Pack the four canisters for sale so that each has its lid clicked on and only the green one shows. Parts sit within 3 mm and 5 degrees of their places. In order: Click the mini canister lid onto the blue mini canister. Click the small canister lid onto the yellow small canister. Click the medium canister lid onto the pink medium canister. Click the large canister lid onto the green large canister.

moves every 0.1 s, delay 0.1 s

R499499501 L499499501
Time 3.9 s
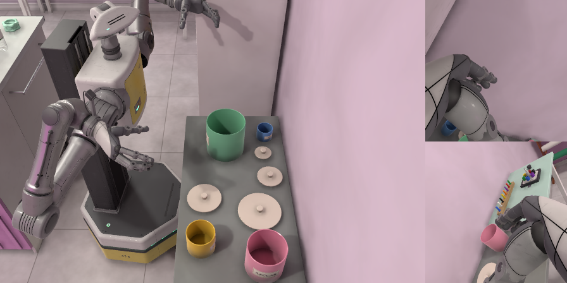C546 R454697434593531521517515403104t509490633i525612635m507613635r489613631e371742403 L490666552519526405402504481104t509510633i525388635m506387635r489387631e427652674

R499497501 L499497501
R499490501e500491500 L499491501e500491500
R500482501e500482500 L499482502e500482500
R500474502e500475500 L499475502e500476500
R499471502e501471499 L499472502e500477501
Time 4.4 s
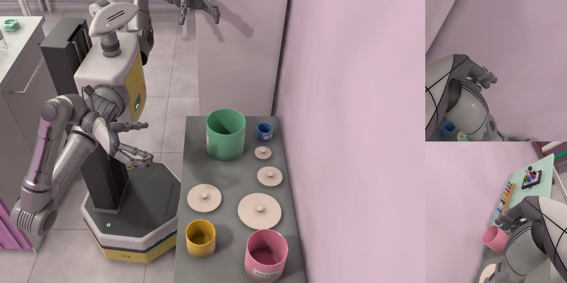C546 R454692434593531521517515403104t509490633i525612635m507613635r489613631e371738403 L490661552519526405402504481104t509510633i525388635m506387635r489387631e427648674

R499471501e501472498 L500472501e501477500
R499475501e501476499 L500475501e500478500
R499479501e500480500 L499478501e500479500
R499481501e499483501 L499481501e500479500
R499486501e498489503 L499487501e500479500
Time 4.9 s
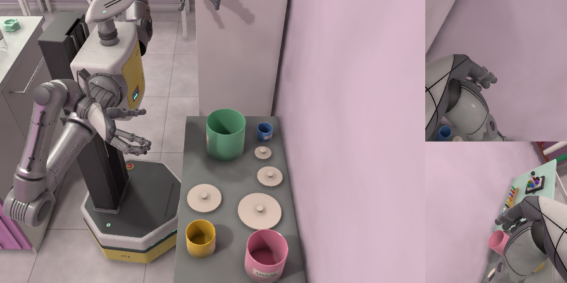C546 R454679434593531521517515403104t509490633i525612635m507613635r489613631e371725402 L490649551519526405402504481104t509510633i525388635m506387635r489387631e427637675

hold
hold
hold
hold
hold
hold
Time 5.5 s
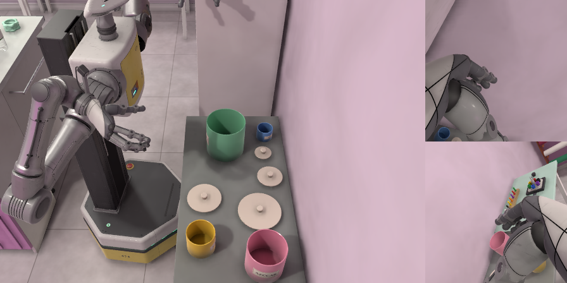C546 R454677434593531521517515403104t509490633i525612635m507613635r489613631e371722403 L490647551519526405402504481104t509510633i525388635m506387635r489387631e427631674

Ri498500500m499486499r500495501
Ri495500500m498458489r499471498
Ri493500500m499440463r499437474
Ri494500499m501452449r501438447
Rm502477458r505465447
Rm501495480
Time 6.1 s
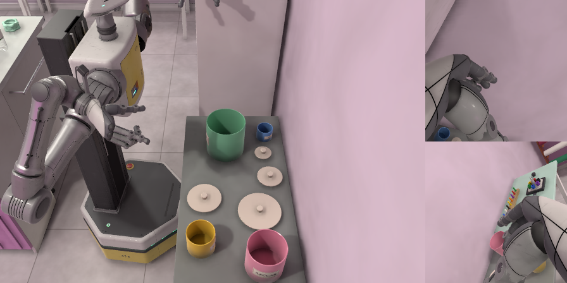C546 R454677434593531521517515403075t509490633i518611635m505552601r487552607e371722403 L490647551519526405402504481104t509510633i525388635m506387635r489387631e427631674

Rm501499494r499498490
Rr500499495
R500499501
R501499502
R503500502500499500500
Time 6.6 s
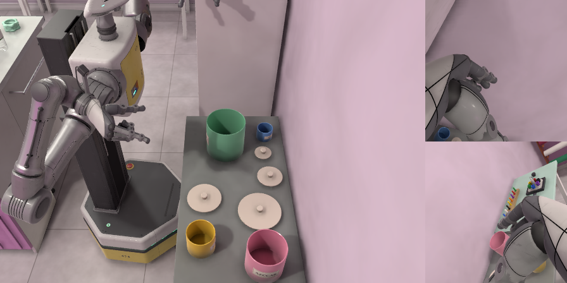C546 R454677434593531521517515403071t509490633i517608636m507547581r489543573e371722403 L490647551519526405402504481104t509510633i525388635m506387635r489387631e427631674

R507500504500497500500e507503497 L499499502
R510500505500496500500e510503496
R514500506501495500500e514502495
R518501508501494500500e516502495
R521501510501492499500e519503496
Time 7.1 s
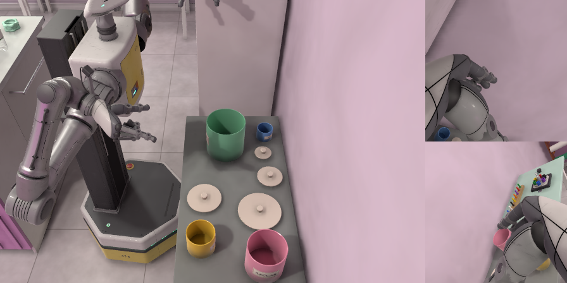C546 R458677436591531526522516404071t509490633i517608636m507547581r489543572e375722402 L490646552519526405402504481104t509510633i525388635m506387635r489387631e427632675

R523501512500491499500e522502496
R526501515500490499500e525501495
R528501517500489500500e528500494
R530501520500489500500e531501493
R532501523500488500500e533499494
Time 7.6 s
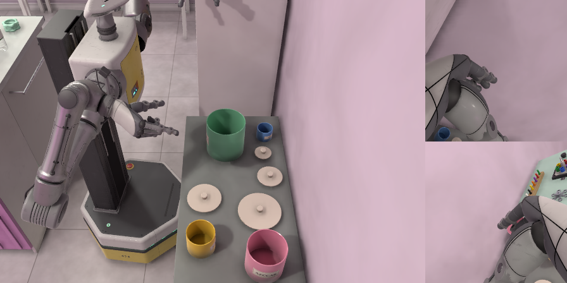C546 R471678443586531540537516409071t509490633i517608636m507547581r489543572e386723399 L490646552519526405402504481104t509510633i525388635m506387635r489387631e427632675

R533502527499487500500e534497495
R534502529498487500500e535495495
R534502532498486500500e536494496
R533503535498486500500e537491498
R532504538497486500500e537488499
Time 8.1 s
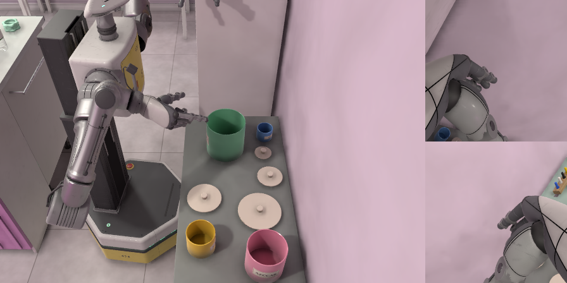C546 R488680456575532558557515419071t509490633i517608636m507547581r489543572e404720396 L490646552519526405402504481104t509510633i525388635m506387635r489387631e427632675

R531505539496486500500e537485501
R530506539495487500500e536484501
R528509540494487501500e535483501
R526510539494487501500e532480503
R524512538493488501500e529477503
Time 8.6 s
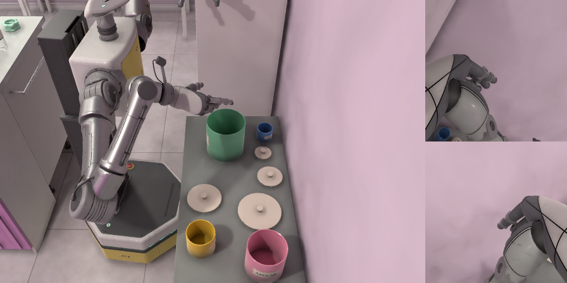C546 R504684476559538571574510433071t509490633i517608636m507547581r489543572e422712396 L490646552519526405402504481104t509510633i525388635m506387635r489387631e427632675

R522513536493489500500e528477505
R519515534492490500500e525476504
R518517531492490501500e523474506 L499499501
R516518526492491501500e518473506
R514519522492493501500e516472506
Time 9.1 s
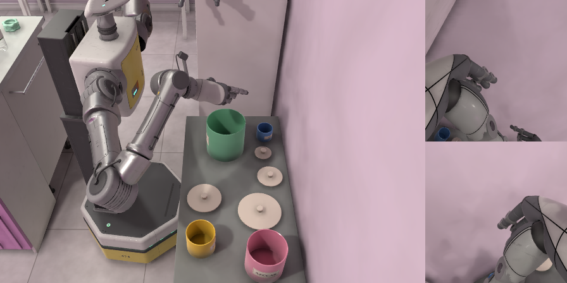C546 R515692494544549575585504448071t509490633i517608636m507547581r489543572e436699398 L490646552519526405402504481104t509510633i525388635m506387635r489387631e427631675

R513519518492494501500e514473506
R512518514492494501500e511473506
R510520509492495501500e508475506
R509519505492496500500e506476506
R508518503492496500500e504478504
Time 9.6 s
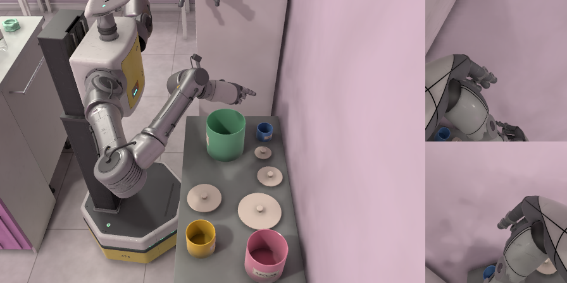C546 R522703502534560572591499458071t509490633i517608636m507547581r489543572e442686401 L490646552519526405402504481104t509510633i525388635m506387635r489387631e427632675

R507517500493497500500e503477506
R506516497493498501500e501479504
R505514495494498501500e500482504
R504513494494498501500e500485504
R503511493495499500500e499485504
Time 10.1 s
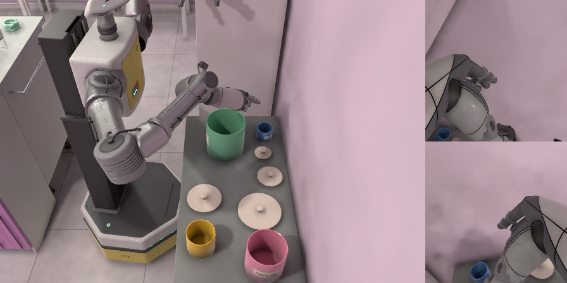C546 R526712501530569566593495463071t509490633i517608636m507547581r489543572e443675403 L490646552519526405402504481104t509510633i525388635m506387635r489387631e427632675

R502510493496500500500e499487503
R501508493496500500500e499489503
R501507494e499491502
R501505495497500500500e499494501
R500503496e499495501
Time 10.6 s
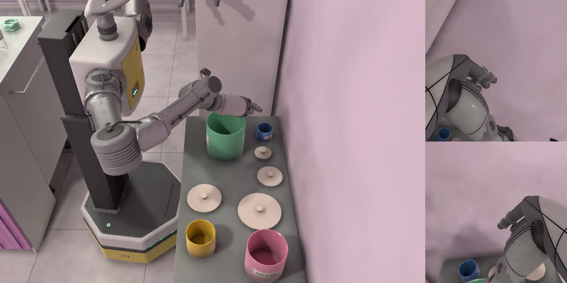C546 R528718498529573561593493464071t509490633i517608636m507547581r489543572e442669405 L490646552519526405402504481104t509510633i525388635m506387635r489387631e427632675

R500502497e500496502
R500501499499500500500
R499500500
hold
hold
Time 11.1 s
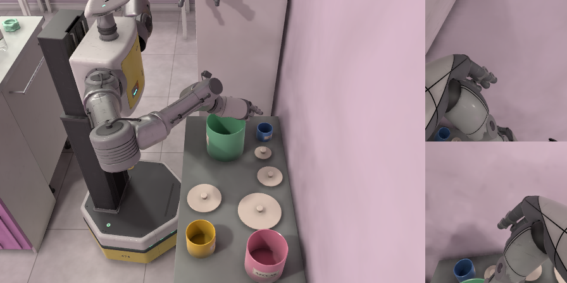C546 R528719496529575560593492465071t509490633i517608636m507547581r489543572e442667405 L490646552519526405402504481104t509510633i525388635m506387635r489387631e427632675

hold
hold
hold
R498498501
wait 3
R507508499499498501500t500504501i499501500
R515517497498495501500t501507501i499497500
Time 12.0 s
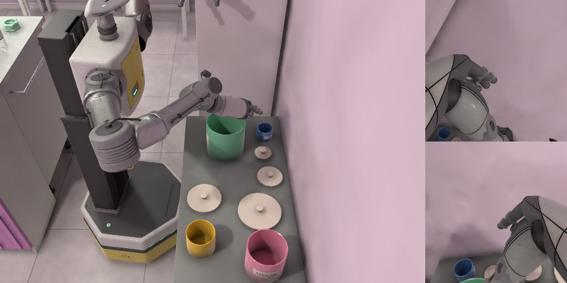C546 R528719496529575560593492465071t509490633i517608636m507547581r489543572e441667405 L490646552519526405402504481104t509510633i525388635m506387635r489387631e427632675

R525529496497493502500t502510501i500494500
R531537495496491502500t502511500i500491500
R533544496494489503500t502509500i500490500
R532548498494489503500t502509500i500490500e533515512
R528551501494488502500t502509500i500490500
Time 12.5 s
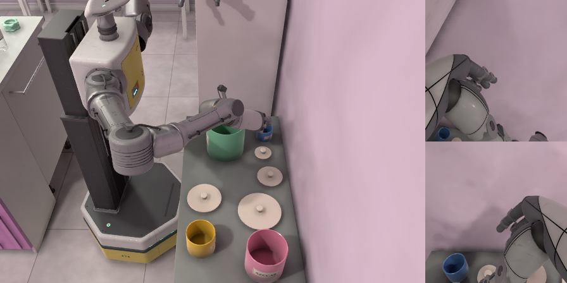C546 R540735494517580558597495478053t511504634i516598636m507547581r489543572e452674407 L490646552519526405402504481104t509510633i525388635m506387635r489387631e427632675

R523552503494488502500t502510500i500491500
R516551505493488503500t502510500i500490500
R511548507494488503500t502509500i500490500
R506538508495491502500t501508500i500495500
R502526507497494501500t501507500i500494499
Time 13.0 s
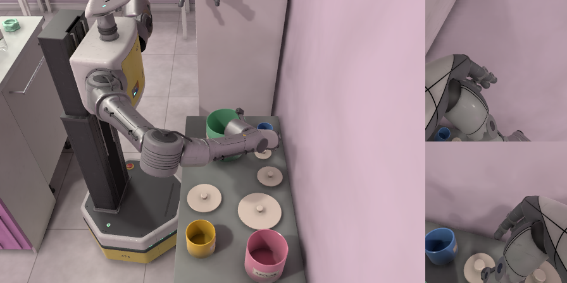C546 R551761496500586551600499500031t513518634i516582636m507547581r489543572e468685414 L490646552519526405402504481104t509510633i525388635m506387635r489387631e427632675

R499512504t499500500i500494499r500500499
Rt500508498i501484497m500500497r500500497
Rt500500499i500499500m499500500r500500499
Rt500501500i500501500r500500501
R499500502t500499501i499507501
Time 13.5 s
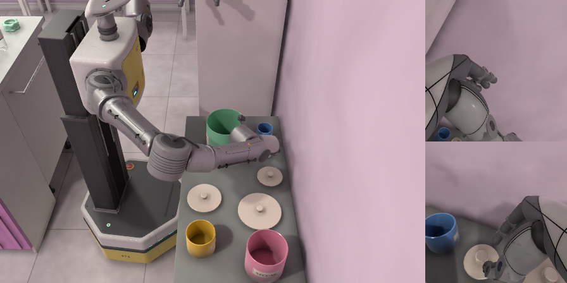C546 R551768497497588548600500506016t515526633i517569634m507547579r489543570e471690416 L490646552519526405402504481104t509510633i525388635m506387635r489387631e427632675

R499507506
R499513510500500499500
R499515510
R499513508e511503509
R499511507
